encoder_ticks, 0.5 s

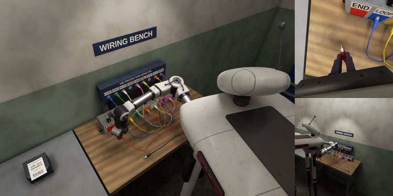R joints -4 104 -91 111 -86 81 67, 495 430 977, 11 13 -99, 75 -67 0, 13. Torso joints 656. Base. Camera -212 439 1872, 73 -19 -65, -26 -97 -1
2002,3231,1017,3310,1067,2965,2812,13,656,0,0,2048

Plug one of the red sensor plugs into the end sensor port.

1979,3191,923,3204,1013,2941,3027,0,656,0,0,2048
